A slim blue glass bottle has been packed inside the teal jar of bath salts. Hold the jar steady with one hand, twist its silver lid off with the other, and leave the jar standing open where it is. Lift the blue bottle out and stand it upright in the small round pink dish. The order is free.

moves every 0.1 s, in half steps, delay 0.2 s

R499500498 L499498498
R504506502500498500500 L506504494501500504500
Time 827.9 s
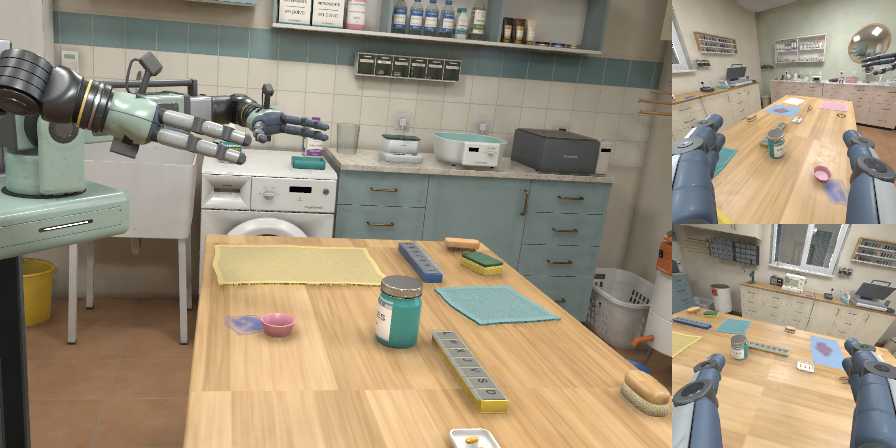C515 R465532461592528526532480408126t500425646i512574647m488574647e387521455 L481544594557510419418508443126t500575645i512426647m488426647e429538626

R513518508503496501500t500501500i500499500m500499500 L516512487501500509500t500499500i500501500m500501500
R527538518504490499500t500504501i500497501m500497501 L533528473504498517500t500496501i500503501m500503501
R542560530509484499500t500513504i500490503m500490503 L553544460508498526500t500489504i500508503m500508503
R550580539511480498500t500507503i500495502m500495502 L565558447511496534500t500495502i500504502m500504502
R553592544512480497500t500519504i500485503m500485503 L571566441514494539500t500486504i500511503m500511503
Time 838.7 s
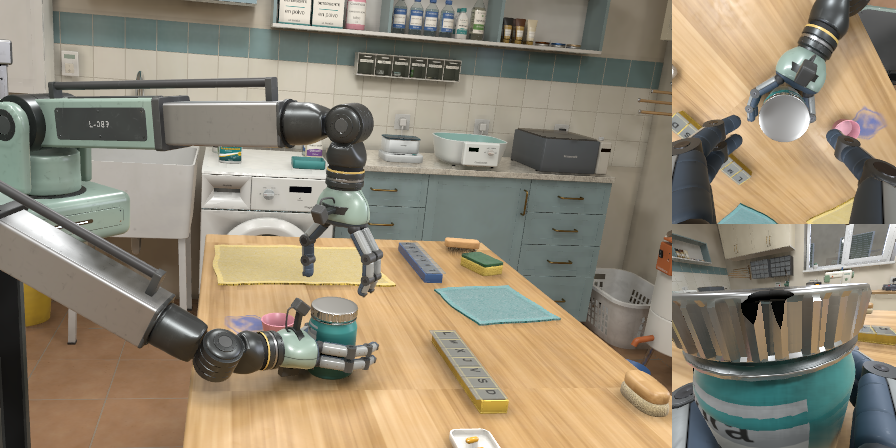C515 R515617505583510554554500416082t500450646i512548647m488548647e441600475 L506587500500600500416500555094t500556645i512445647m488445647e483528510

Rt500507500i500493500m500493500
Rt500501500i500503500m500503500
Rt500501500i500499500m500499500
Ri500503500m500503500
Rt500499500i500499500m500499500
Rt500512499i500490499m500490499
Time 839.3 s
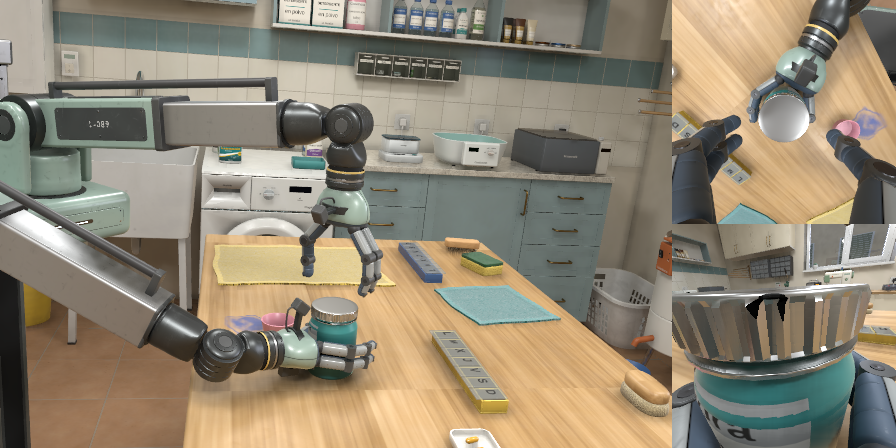C515 R515617505583510554554500416073t500454646i512543647m488543647e441600474 L506587500500600500416500555094t500556645i512445647m488445647e483528510

Rt500529494i500477496m500477496
Rt500545485i500465491m500465491
Rt500496501i500504501m500504501
Rt500484503i500514503m500515503
Rt500482503i500519504m500520504
Rt500488501i500513501
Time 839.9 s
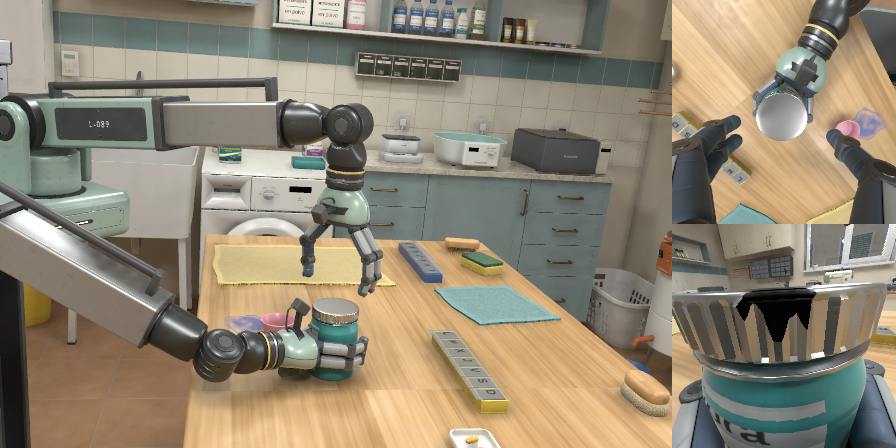C515 R515617505583510554554500416041t500470644i512529645m488527645e441600474 L506587500500600500416500555094t500556645i512445647m488445647e483528510

Rt500498500i500503500m500502500
Rt500503500i500498500
Ri500496500m500497500
Rm500498500
Ri500498500
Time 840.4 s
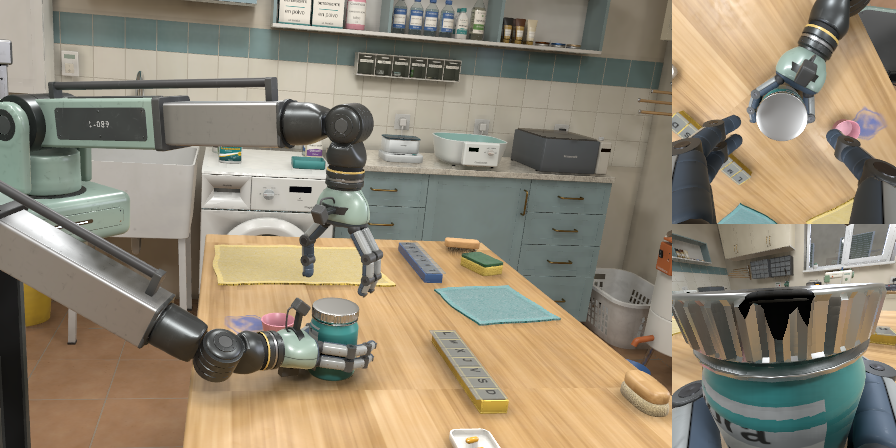C515 R515617505583510554554500416066t500458646i512542647m488541647e441600474 L506587500500600500416500555094t500556645i512445647m488445647e483528510

hold
Rt500505499i500497499m500496499
Rt500521496i500485497m500484497
Rt500509499i500493499m500493499
Rt500498501i500500501m500501501
Rt500494502i500502502m500504502
Rt500496501i500501501m500503501
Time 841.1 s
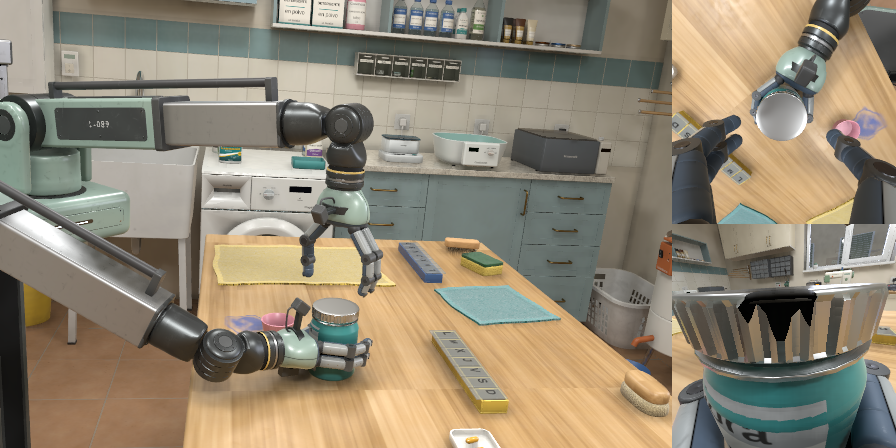C515 R515617505583510554554500416043t500471644i512531645m488530645e441600474 L506587500500600500416500555094t500556645i512445647m488445647e483528510

Rt500507499i500495499m500495499
Rt500523494i500483496m500483496
Rt500536486i500473492m500472492
Rt500533486i500474492m500475492
Rt500523492i500485497m500486497
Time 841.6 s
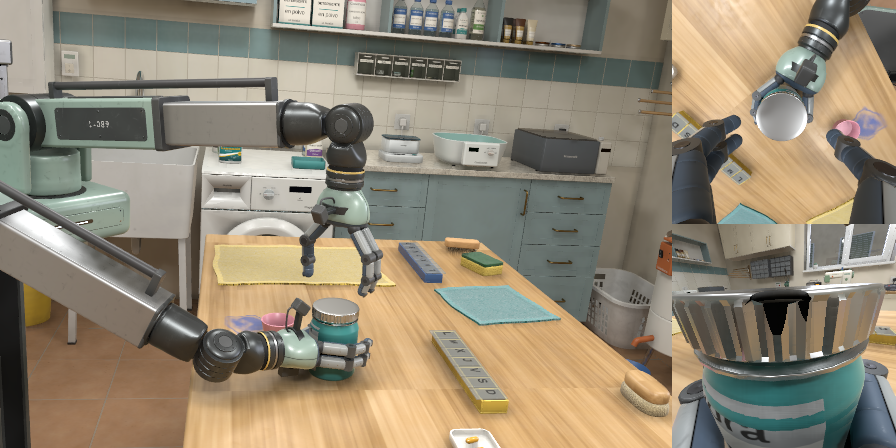C515 R515617505583510554554500416038t500472644i512528645m488527645e441600474 L506587500500600500416500555094t500556645i512445647m488445647e483528510

Rt500516495i500495501m500494500
Rt500527489i500488499m500487498
Rt500538480i500478494m500477492
Rt500539479i500475492m500475491
Rt500538480
Ri500479495m500479494
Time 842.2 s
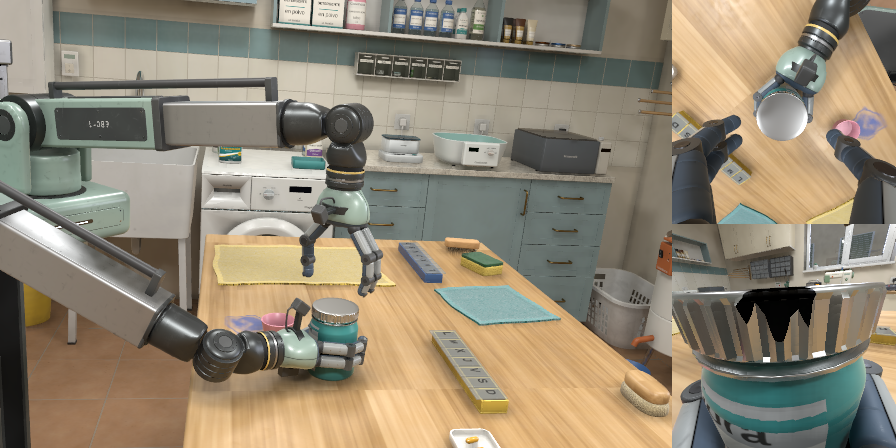C515 R515617505583510554554500416029t500475642i512522642m488521642e441600474 L506587500500600500416500555094t500556645i512445647m488445647e483528510

Ri500481496
hold
hold
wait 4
L499498498501546502500
L499498498501590502500
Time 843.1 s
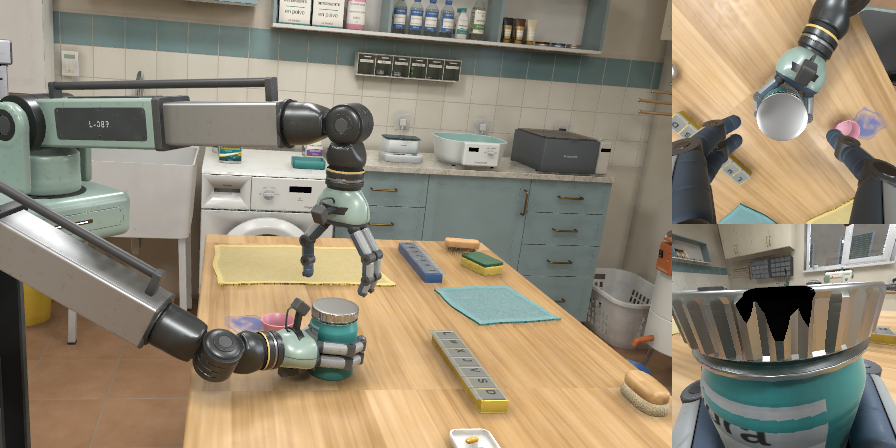C515 R515617505583510554554500416029t500474642i512520642m488520642e441600474 L506587500500600500416500555094t500556645i512445647m488445647e483528510

L500498500500620500500
L500498500500626500500
L500498500500628500500
L499498498500622500500
L497498499500584500500
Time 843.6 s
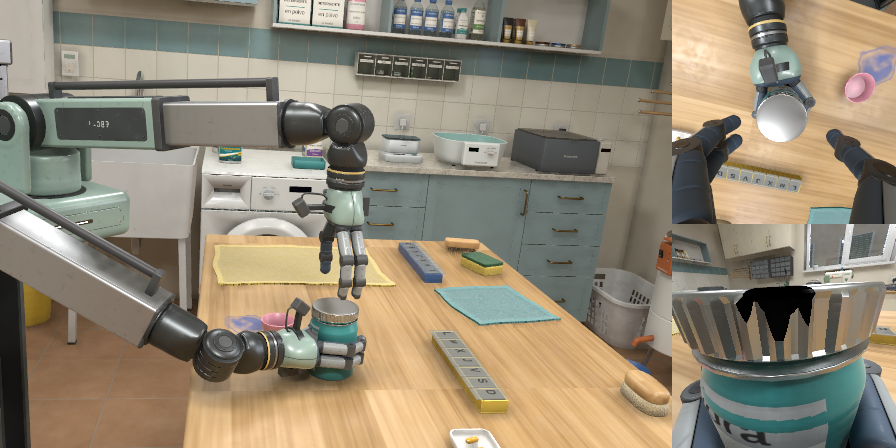C515 R515617505583510554554500416029t500474642i512520642m488520642e441600474 L506587500500600500486500599094t500556645i512445647m488445647e483528509

hold
hold
L500498500500502500500
hold
hold
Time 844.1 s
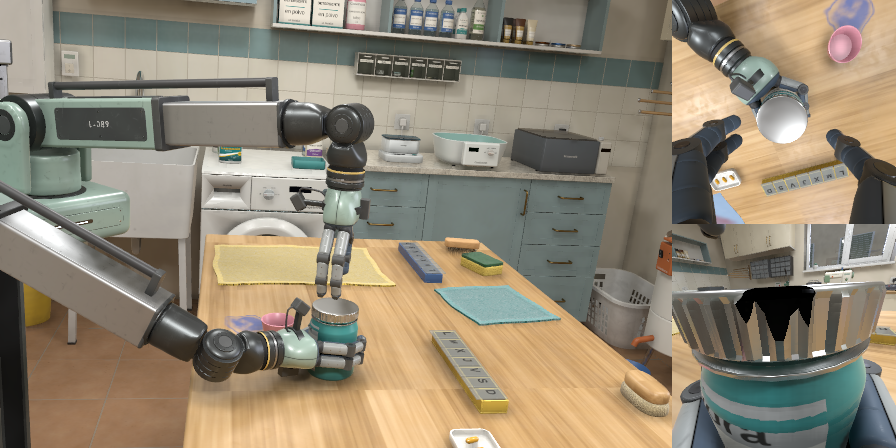C515 R515617505583510554554500416029t500474642i512520642m488520642e441600474 L506587500500600500523500597094t500556645i512445647m488445647e483528509

L499508498t500499500i500501500
L499518496i500499500
L500534493t500491500i500506500m500506500
L502544492t500496500i500504500m500504500
Rt500538479i500481496 L501546494t500485500i500512500m500511500
L499538496t500501500i500502500m500501500
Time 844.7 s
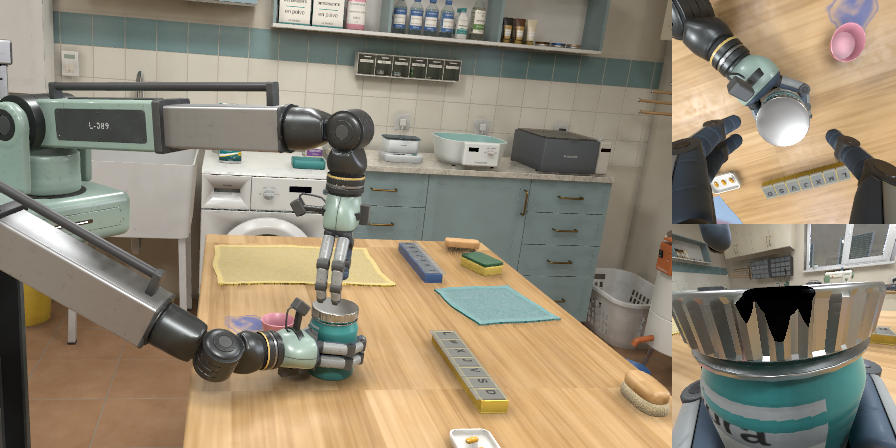C515 R515617505583510554554500416029t500474642i512520642m488520642e441600474 L506591499499600500523500597087t500552645i512447647m488448647e483533509

L499528498t500493500i500508500m500508500
L499518498t500506500i500497500m500497500
Lt500504500
Lt500506500
Lt500502500
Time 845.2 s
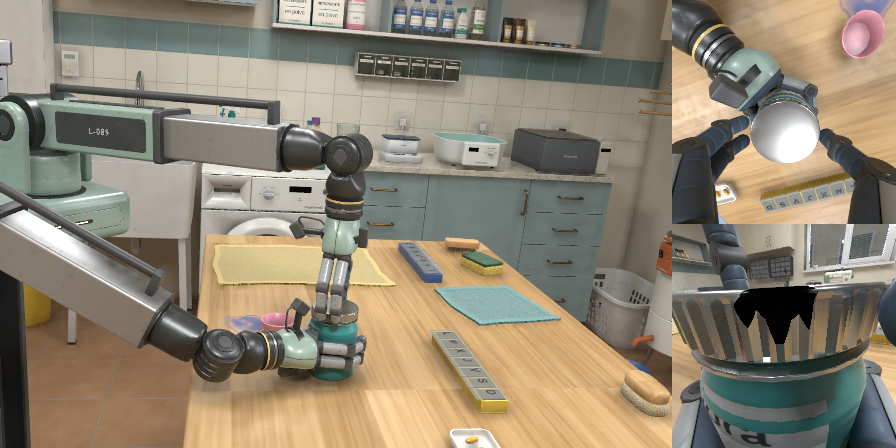C515 R515617504583510554554500416029t500475642i512521642m488520642e441600474 L506598499499600500523500597076t500547646i512455647m488454647e484538508

Lt500487500i500511500m500512500
Lm500512500
Li500511500m500512500
Lt500499500i500501500m500501500
Lt500479497i500515498m500515498
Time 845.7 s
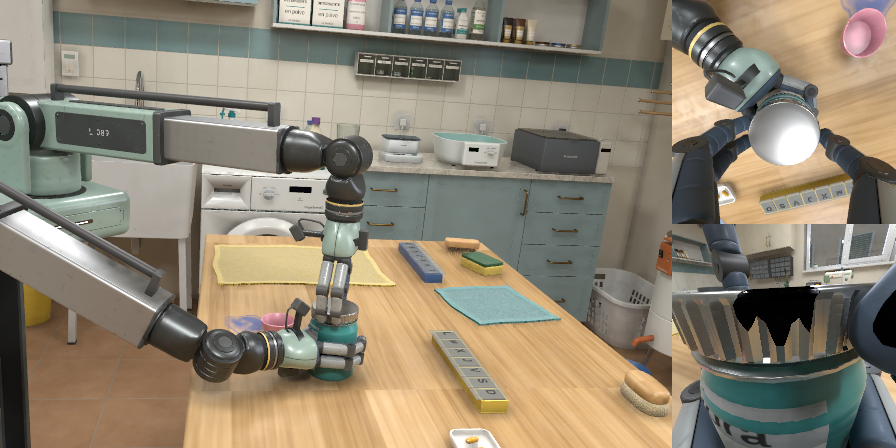C515 R515617504583510554554500416029t500475642i512521642m488520642e441600474 L506599499499600500523500597071t500546646i512458647m488458647e484538508

Lt500460489i500529494m500529494
Lt500450482i500537490m500537490
hold
Lt500449480i500540488m500540488
hold
L499496498500494500500
L499496498500486500500
L499496498500478500500
Ri500481496 L499496498502474499500
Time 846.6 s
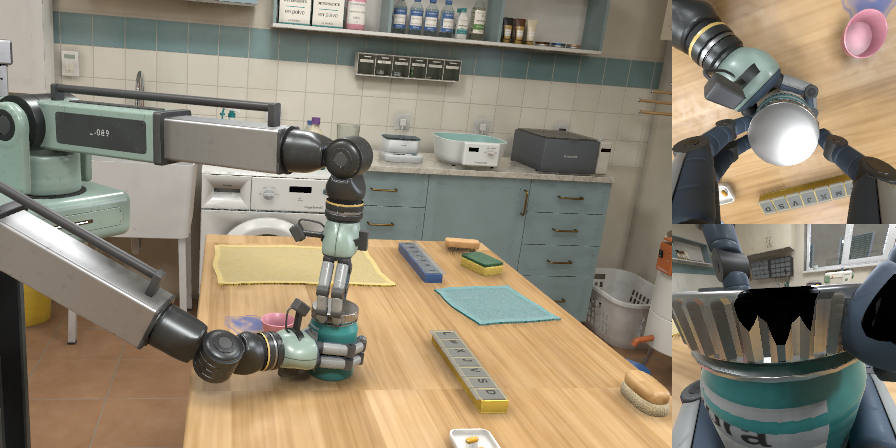C515 R515617504583510555555500416029t500475642i512521642m488520642e441600474 L506599499499600500520500598066t500543645i512460647m488459647e484538509

L499496498501470497500
L501498497499468498500
L502498499500468500500
L502498499500466500500
L503498501502470499500i500537489m500542487
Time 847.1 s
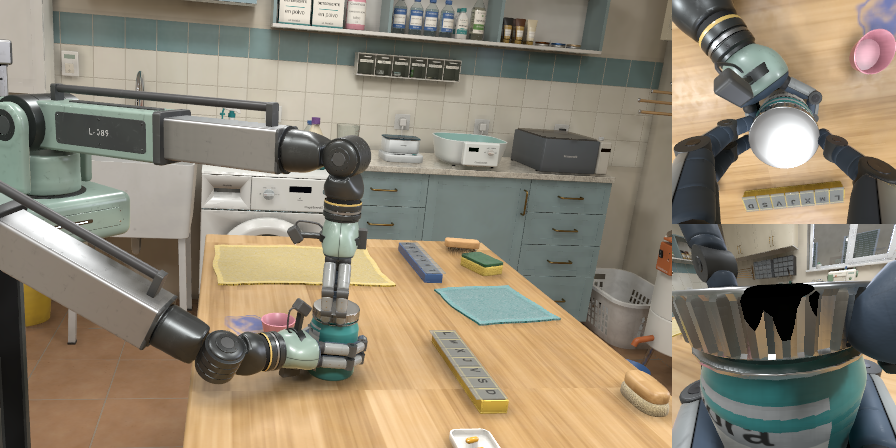C515 R515617505582511557557501418029t500475642i512521642m488520642e442600473 L506599499499600500501500600065t500543645i512462646m488459647e483538509

L504498499
hold
hold
L508498502
L513498501502486499500
L514498503502484499500
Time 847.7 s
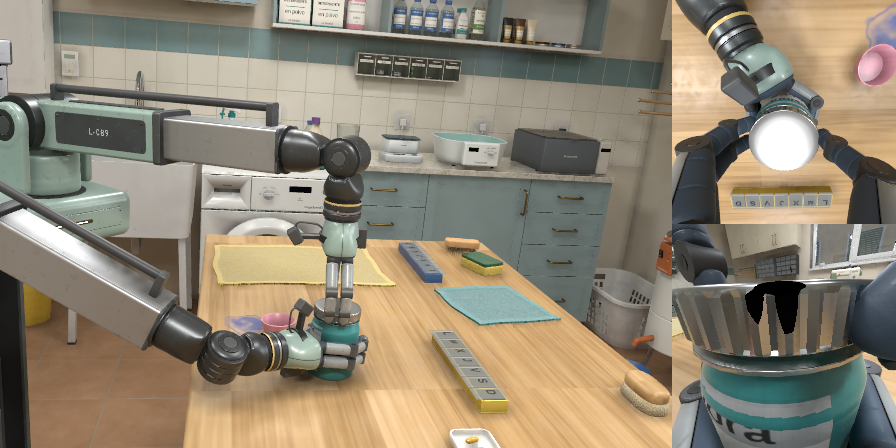C515 R515617505581511558558501419029t500475642i512521642m488520642e443600473 L506599498499600500493500600065t500543645i512463646m488459647e483538508

L514498503502480499500
L514498503501474497500
L511500502501470497500
L509500503502466499500
L509500503502466499500
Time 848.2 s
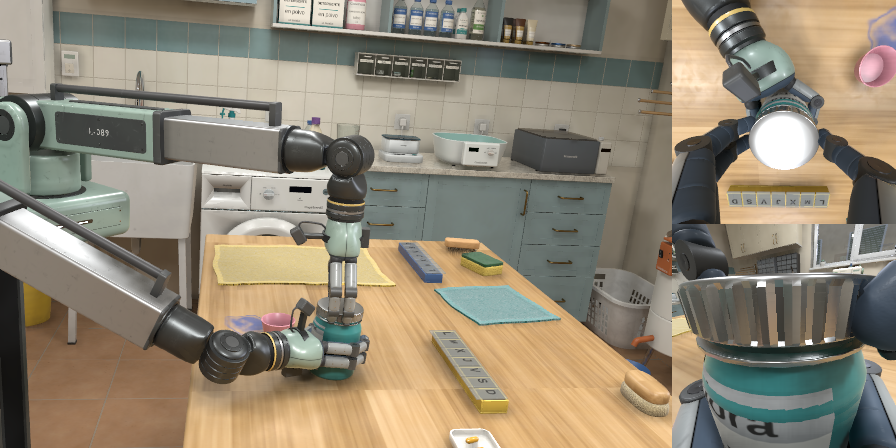C515 R515617505580512559559501419029t500475642i512521642m488519642e444599472 L507599499499600500488500599065t500543645i512463646m488459647e484538509

L509500503502470499500
hold
hold
hold
L507500503501478497500
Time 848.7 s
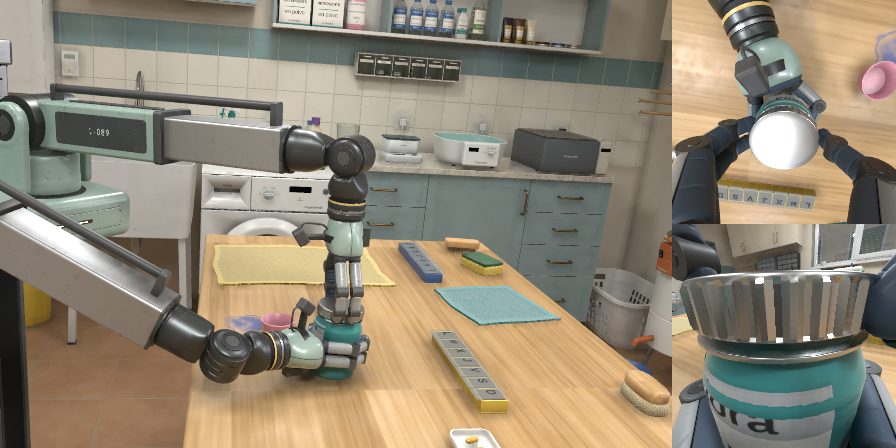C515 R515617505580512559559501419029t500475642i512521642m488519642e444599472 L507599499499600500475500597065t500543645i512463646m488459647e485538509

L505500504501466497500
Rt500538479i500481496m500481495 L506500506502456499500
L506500506502452499500
L505500504502452499500
L503500505501456497500
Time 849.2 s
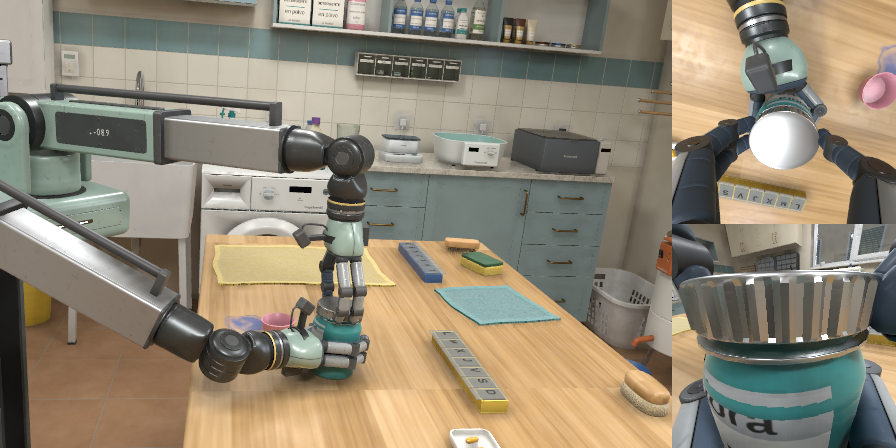C515 R515617505581512558558500419029t500475642i512521642m488520642e443599473 L507599499499600500460500591065t500543645i512463646m488459647e485538509

L503500505501468497500
hold
hold
hold
L503500501501478497500t500453483i500534491m500541488
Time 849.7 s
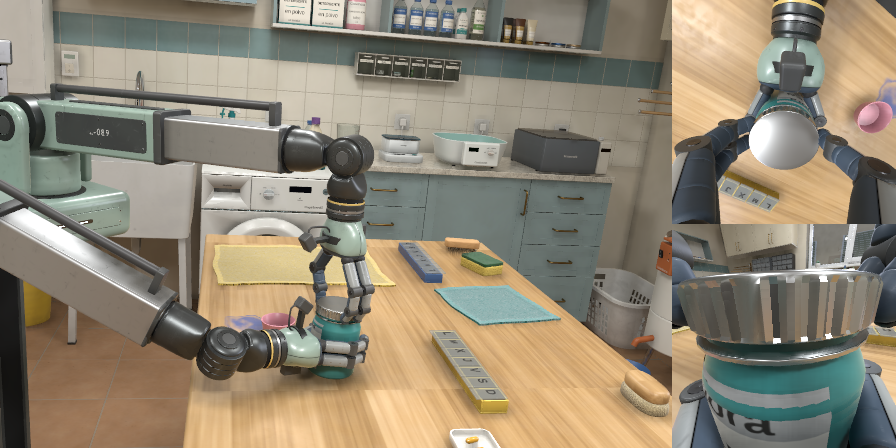C515 R515617505583512555555499417029t500475642i512521642m488520642e442599475 L507599499499600500439500580065t500543645i512463646m488459647e484538509

L499500496501454497500t500456485i500531492m500538489
L498498494502434499500t500459487i500529493m500536491
L499498491499424498500t500460489i500527494m500534492
L499498491499416498500t500462489i500526494m500533492
L499498491499414498500t500466491i500523495m500530493
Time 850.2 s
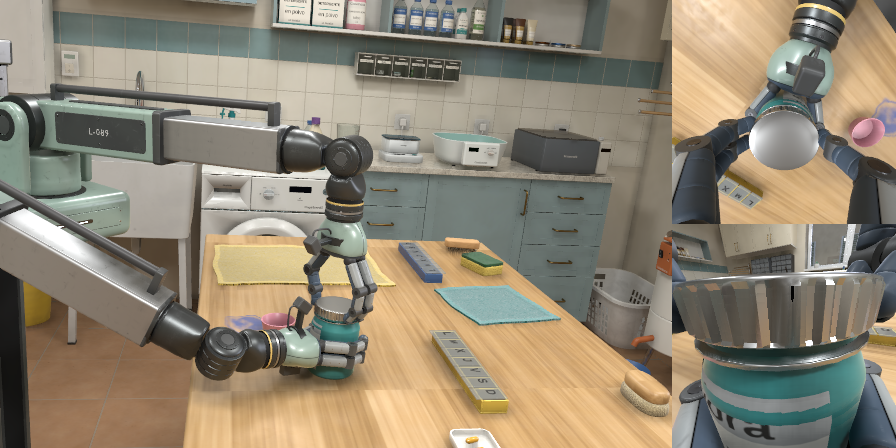C515 R515617505583511555555499416029t500475642i512521642m488520642e442600475 L506599498499600501419499559065t500543645i512463646m488459647e484538508

L500496493499418498500
L501496494499428498500t500474495i500517497m500523496
L499496496499452498500t500491499i500506499m500508499
L498496497500476500500t500501500i500499500m500499500
Lt500503500i500497500m500497500
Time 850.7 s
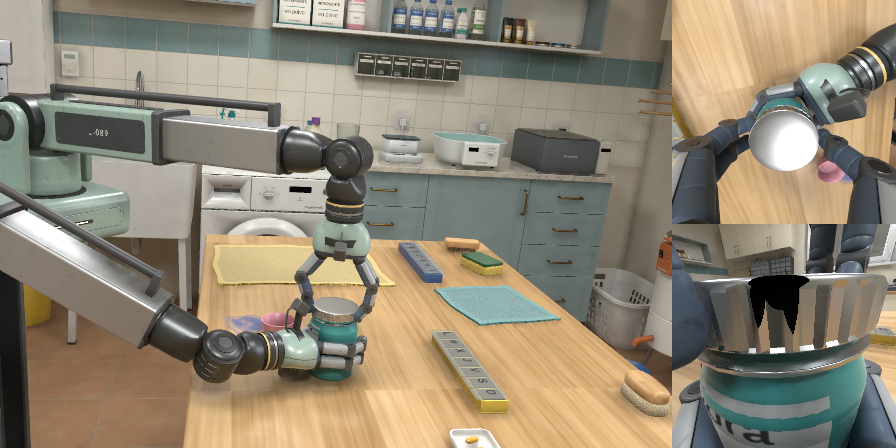C515 R515617504583510554555500416029t500475642i512521642m488520642e441600474 L506599497499600500400499501066t500543645i512462646m488458647e484538507

Lt500505500i500496500m500496500
Lt500508500i500489500m500493500
Lt500506500i500490500m500493500
Lt500503500i500493500m500496500
Li500498500m500500499
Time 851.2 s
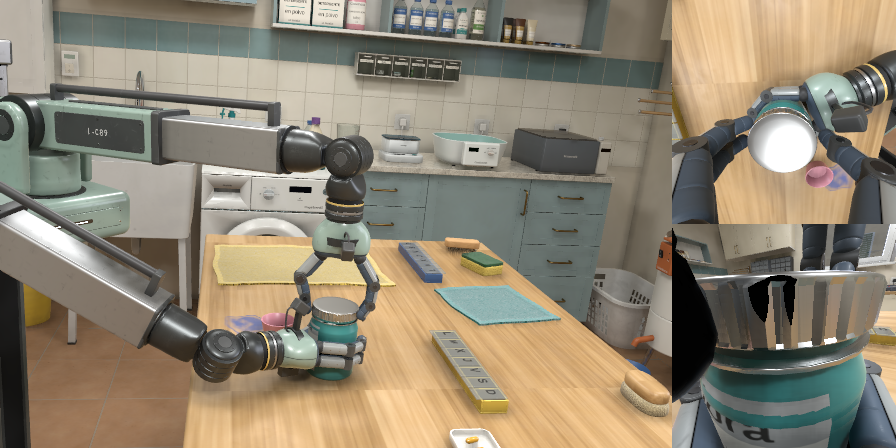C515 R514617505583510554555500416029t500475642i512521642m488520642e441600474 L506598496499600500400499495076t500548645i512457647m488453647e484538507

Lt500499500m500502500
L501500502500506500500
L501500504500542500500
L500498507500580500500
L498498508500606500500
L498498508500614500500
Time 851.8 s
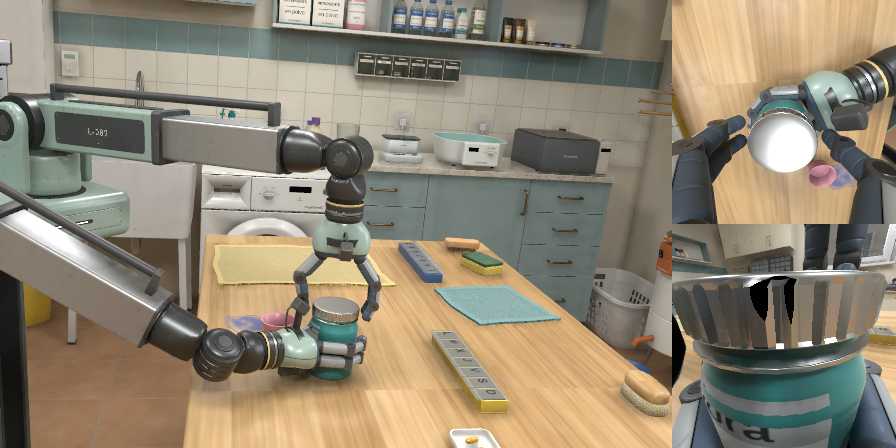C515 R515617505583511554554500416029t500475642i512521642m488520642e441600475 L506599497499600500400499503083t500551645i512450647m488451647e484538507

L497498507500616500500
L499498503500616500500
L500498500500616500500
L500498500500618500500
L500498500500618500500
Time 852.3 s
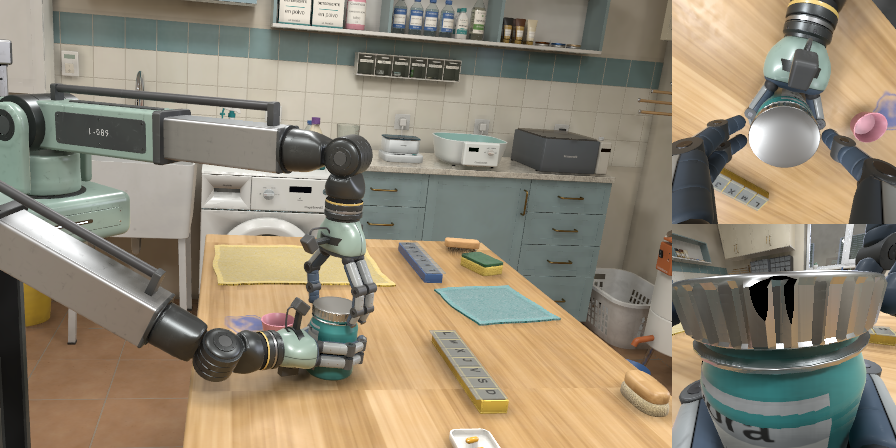C515 R514617505583511554554500416029t500475642i512521642m488520642e441600474 L506599499500600500446500584083t500551645i512450647m488451647e484538508

Rt500539478i500481497 L500498500500610500500t500495501i500506500m500506500
L499498498500576500500t500488501i500512500m500512500
Li500512500m500512500
Ri500479495 Lt500502500i500499500m500499500
Lt500494500i500503500m500504500
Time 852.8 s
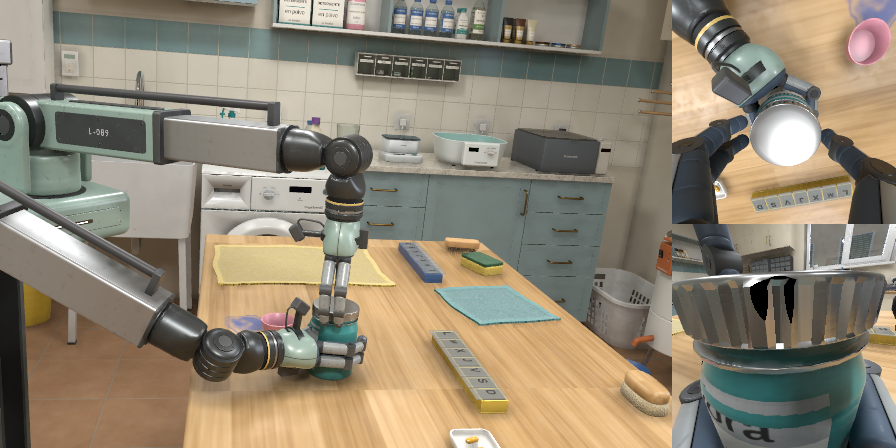C515 R515617504584511554554500416029t500475642i512522643m488520642e441600474 L506599499500600500521500598071t500546646i512457647m488457647e483538508

Lt500480497i500512498m500514498
Lt500466493i500524496m500525496
hold
L499498498500494500500t500464491i500527495m500529494
L499498498500458500500
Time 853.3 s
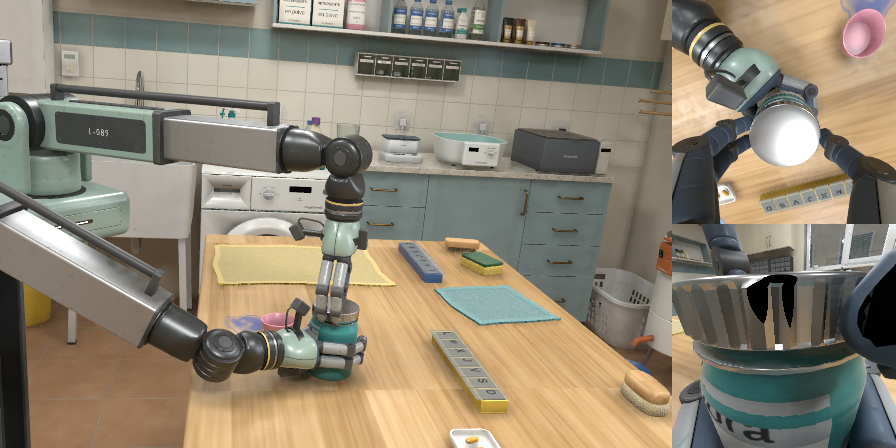C515 R515617504583510554555500416029t500475642i512522643m488520642e441600474 L506599499500600500523500597067t500544646i512460646m488459647e483538508

L499496498500420500500t500465491
L500496500500392500500
L500496500500384500500
L499496498500382500500
L499496498500382500500
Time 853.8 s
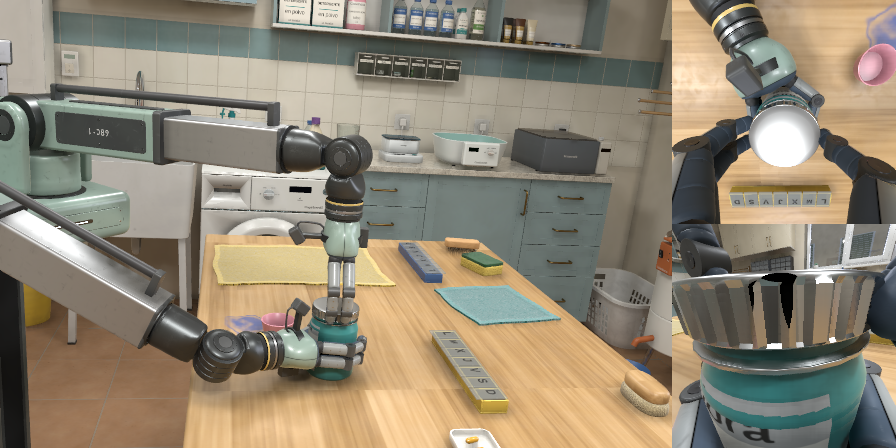C515 R514617504583510554555500416029t500475642i512522643m488520642e441600474 L506599499499600500473500596067t500543645i512460646m488459647e484538508

L499496498500384500500
Ri500481496 L499496498499384498500
L499496498501384497500
L499496498501390497500
L499496498500424500500
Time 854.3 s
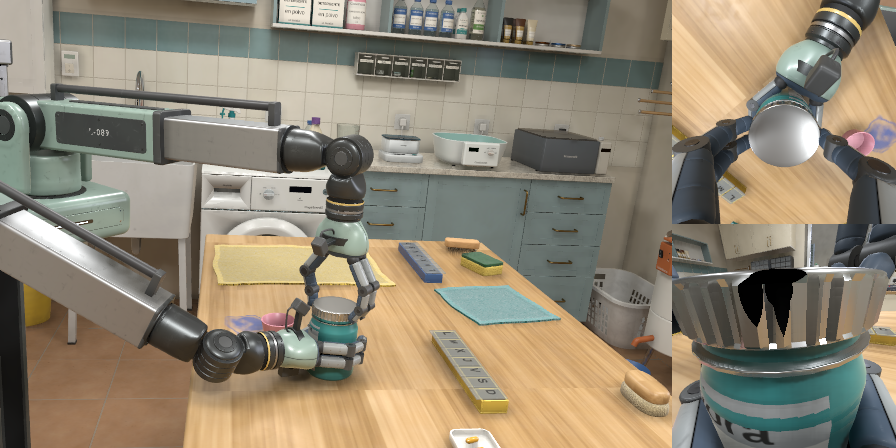C515 R515617504583510554555500416029t500475642i512522643m488520642e441600474 L506599499499600500407499537067t500543645i512460647m488459647e483538508

hold
hold
L497496499499498498500
hold
hold
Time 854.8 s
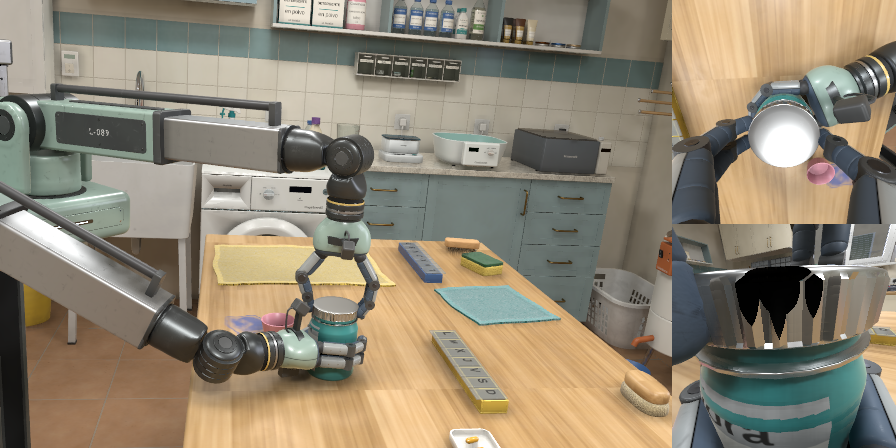C515 R515617504583510554555500416029t500475642i512522643m488520642e441600474 L506599499499600500400499495067t500543645i512460647m488458647e484538508

Lt500474495i500521496m500523496
Lt500491499i500507499m500508499
Lt500501500i500499500m500499500
Lt500503500i500497500m500497500
Lt500505500i500496500m500496500
Lt500507500i500493500m500494500
Lt500505500m500494500
Lt500502500i500496500m500497500
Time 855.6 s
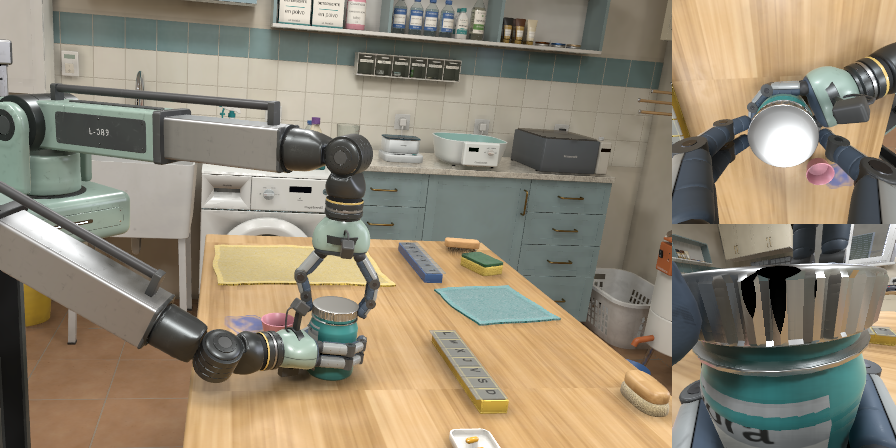C515 R514617505583510554555500416029t500475642i512522643m488520642e441600474 L506598498500600500400499495073t500546645i512456647m488455647e483538508

L500498500502506499500
L500498500500542500500m500501500
L500498500500580500500
L500500500500606500500
L500500500500614500500
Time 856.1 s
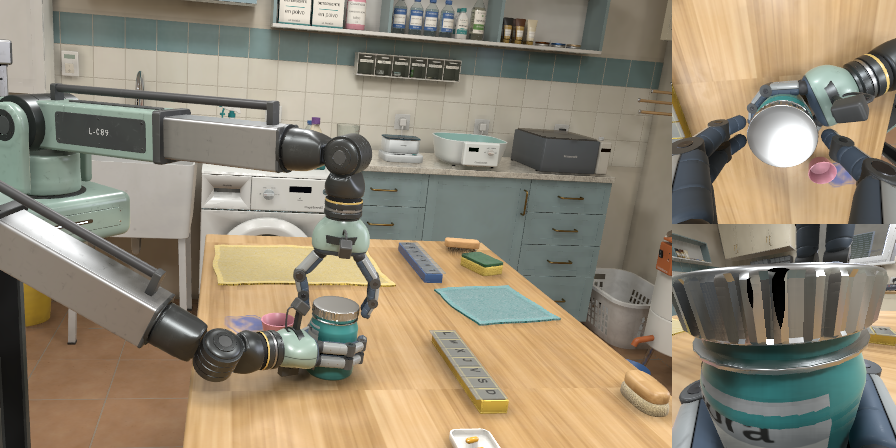C515 R515617505583511554554500416029t500475642i512522643m488520642e441600474 L506598498500600500401500510082t500550645i512451647m488450647e483538508

L500498500500616500500
L500498500500616500500
L500498500500616500500
L499498498500616500500
L497498499500618500500
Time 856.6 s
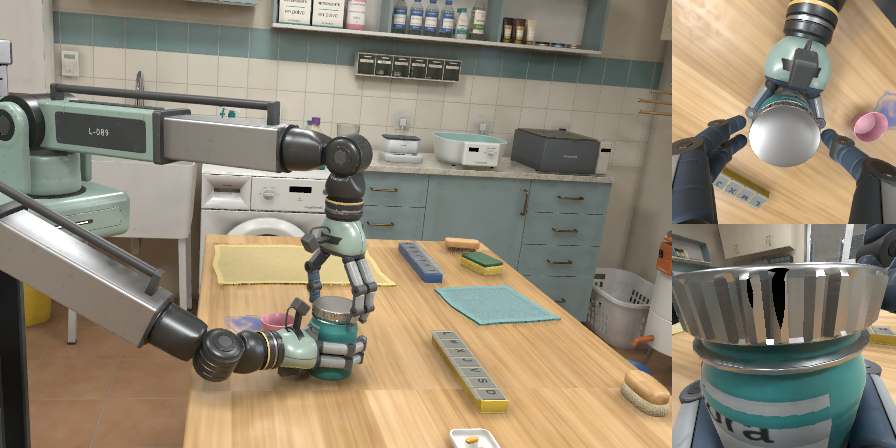C515 R515617505583511554554500416029t500475642i512522643m488520642e441600474 L506598499500600500446500584082t500550645i512451647m488451647e483538508

L497498499500610500500t500494500i500506500m500506500
L500498500500576500500t500488500i500512500m500512500
Lm500512500
Lt500499500i500501500m500501500
L499498498500502500500t500489499i500505499m500507499
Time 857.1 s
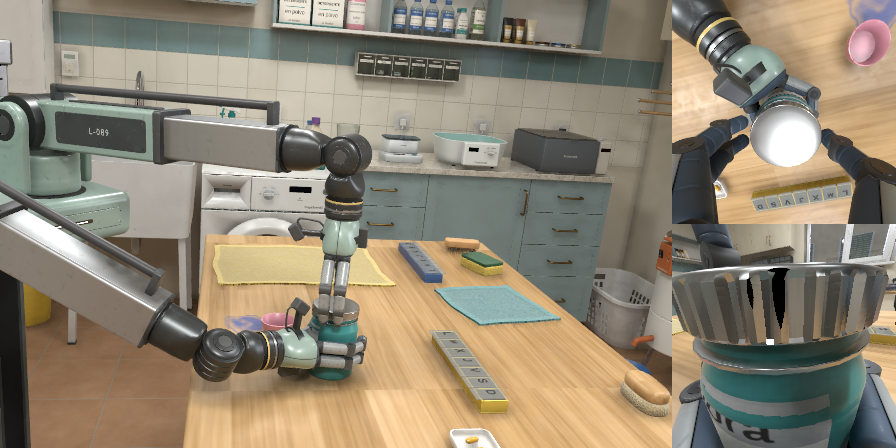C515 R515617504583510554554500416029t500475642i512522643m488520642e441600474 L506598499500600500521500598070t500545645i512458647m488457647e483538509

Lt500476496i500515498m500516498
L499498498500494500500t500467493i500522496m500523496
L501498497500458500500i500521497
L501498497500420500500t500464491i500526495m500529495
L501496497500392500500m500529494
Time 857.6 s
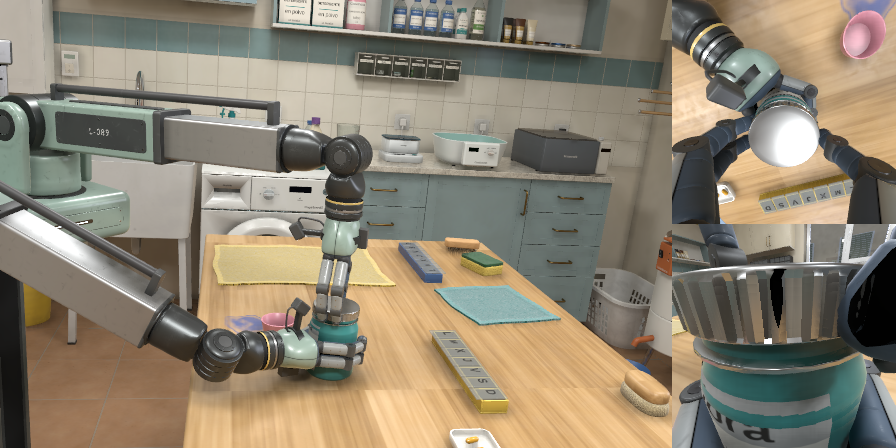C515 R515617504583510554554500416029t500475642i512522643m488520642e441600474 L506598499499600500520500598067t500543645i512460646m488458646e483538509

L499496498502384499500
L499496498502382499500
L499496498499382498500
L499494498499382498500
L500492500499382498500
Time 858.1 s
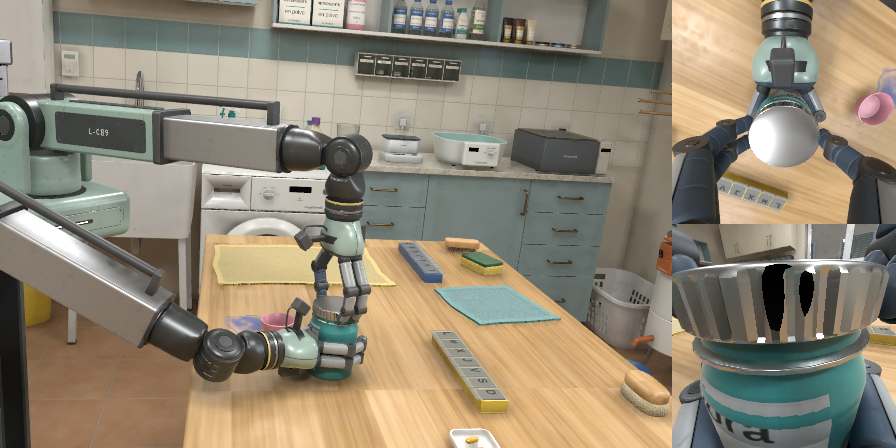C515 R515617505583511554555500416029t500475642i512522643m488520642e441600474 L506598499500600501441499580066t500543645i512460646m488459646e483538508

L500490500499384498500
L500488500499390498500
L497494499500424500500
Rt500539477m500482496
hold
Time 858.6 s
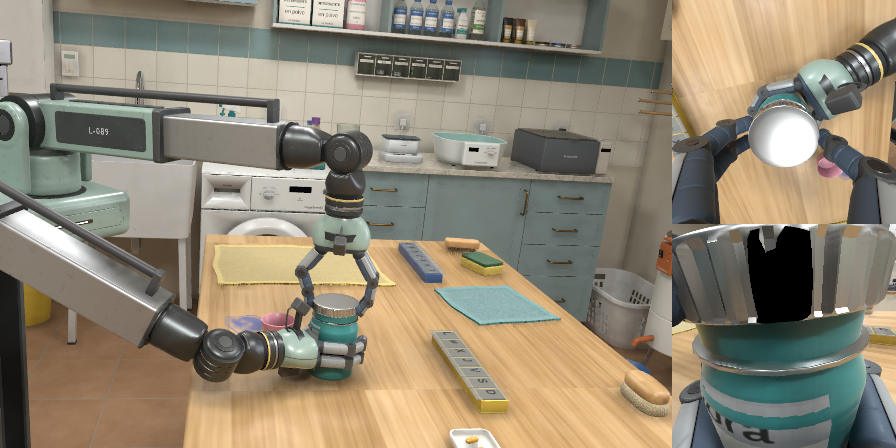C515 R515617505583510554555500416029t500475642i512522643m488520642e441600474 L506597499500600500400500504066t500543645i512460646m488458646e483537508

Rt500540479i500473490m500474490
hold
L500498500
hold
Ri500477494m500476492
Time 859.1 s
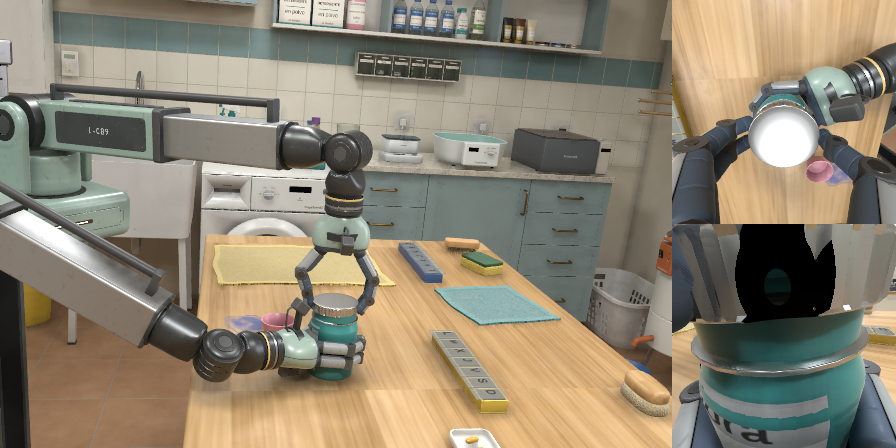C515 R515617505583510554554500416027t500474642i512518640m488518641e441600474 L506597498500600500400500495066t500543645i512460646m488458646e483537508

hold
hold
hold
hold
hold
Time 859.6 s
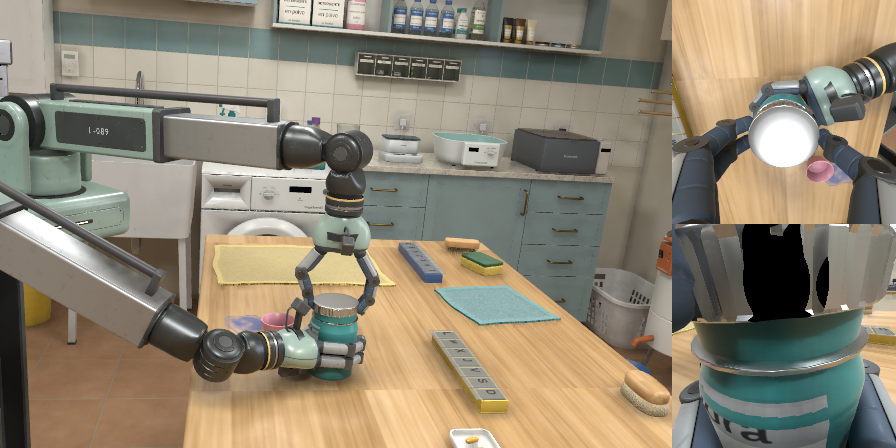C515 R515617505583510554554500416027t500474642i512518641m488518641e441600474 L506597499500600500400500495066t500543645i512460646m488458646e483537508

hold
hold
hold
hold
Ri500476492
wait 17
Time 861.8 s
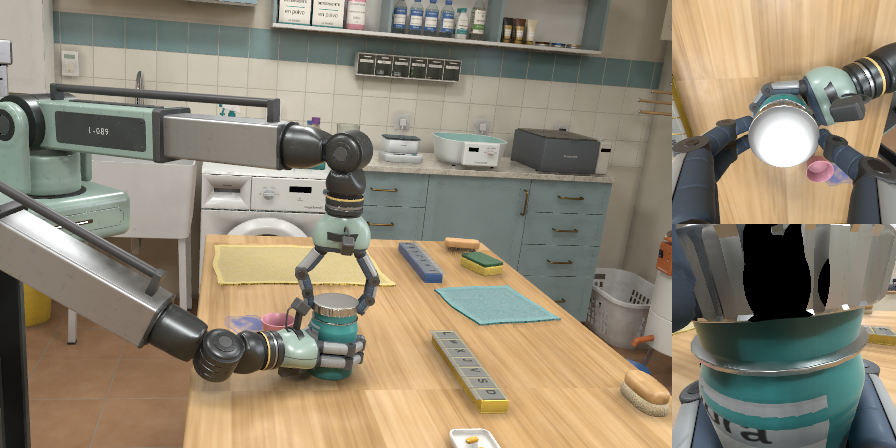C515 R515617505583510554554500416027t500474642i512518640m488518641e441600474 L506597499500600500400500495066t500543645i512460646m488458646e483537508

hold
hold
hold
hold
hold
hold
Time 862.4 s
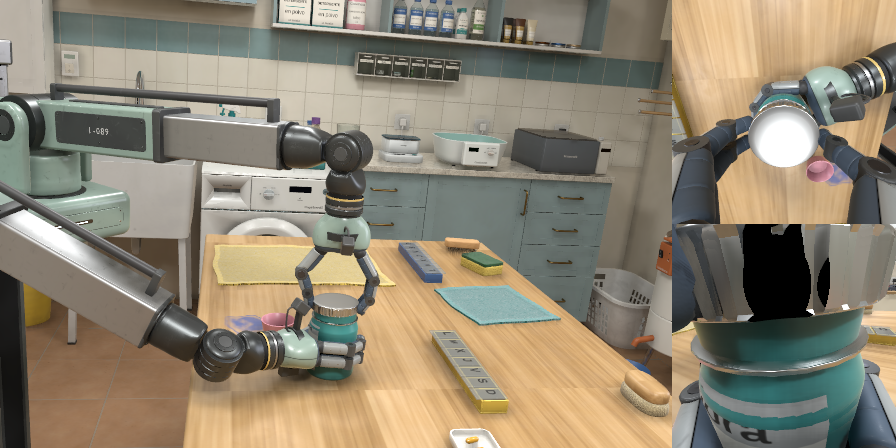C515 R515617505583510554554500416027t500474642i512518640m488518641e441600474 L506597499500600500400500495066t500543645i512460646m488458646e483537508

hold
hold
hold
hold
hold
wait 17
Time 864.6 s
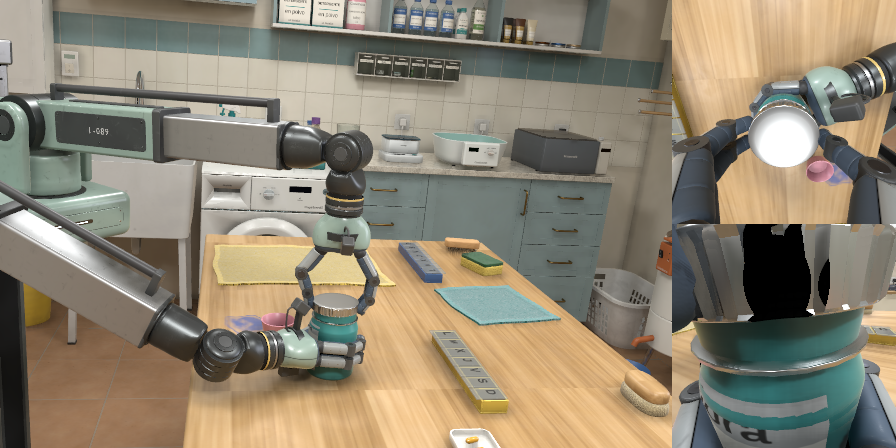C515 R515617505583510554554500416027t500474642i512518640m488518641e441600474 L506597499500600500400500495066t500543645i512460646m488458646e483537508

hold
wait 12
L498488501
L499476503
L501466519
L503466541
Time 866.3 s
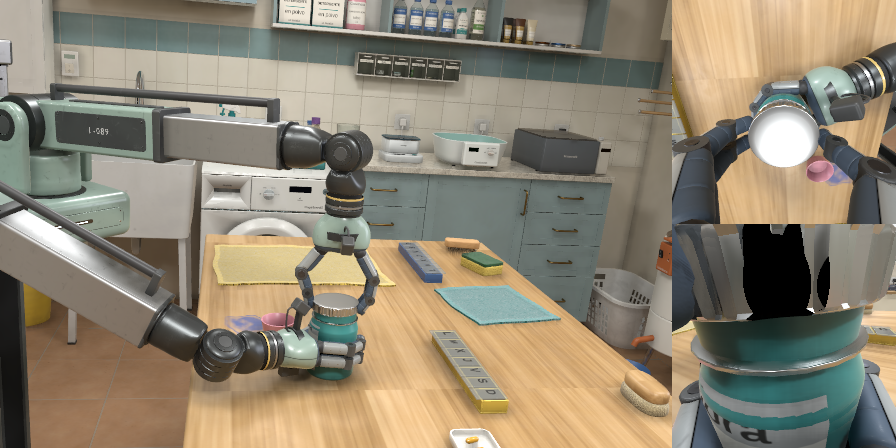C515 R515617505583510554554500416027t500474642i512518640m488518641e441600474 L506596499500600500400500495066t500543645i512460646m488458646e483535508

L507480572
Rt500532486i500482495m500482494 L509498597
Rt500512497i500494499m500494499 L509524607
Rt500499500i500501500m500501500 L509546607
Rt500498500i500503501m500503501 L508566603
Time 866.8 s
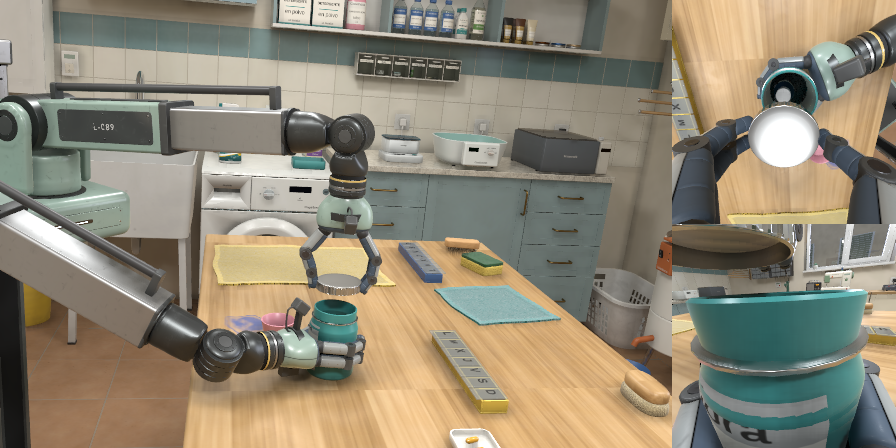C515 R515617505583510554554500416027t500474642i512518640m488518641e441600474 L508592510500600500400500495066t500543645i512460646m488458646e484532518

Rt500497499i500504500m500504500 L509576597
Rt500484501i500522504m500522503 L507582594
Rt500467501i500541504m500540503 L508582591
Rt500466501i500546502m500538503 L506576580
Rt500483501i500524501m500522501 L504568564
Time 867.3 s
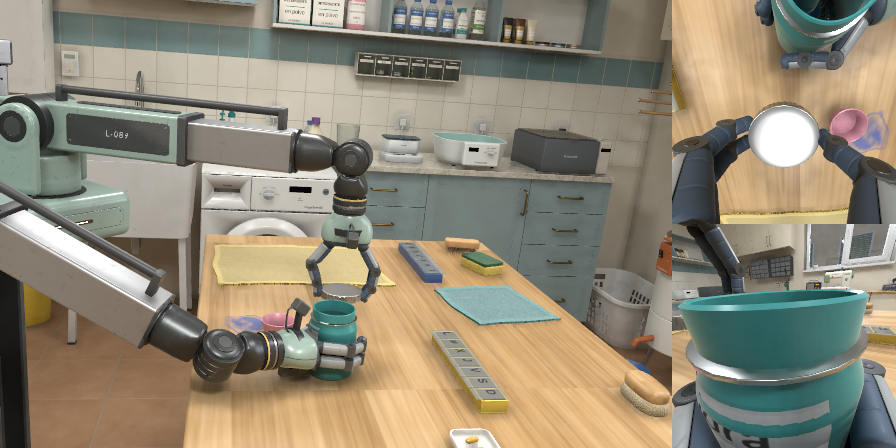C515 R515617505583510554554500416052t500462643i512531643m488531644e441600474 L510608536499600500400499495066t500543645i512460646m488458646e486548541

Rt500497501i500505500m500506500 L502556539
Rt500504501i500495501 L502542521
L499528506
L498516501
L499508498
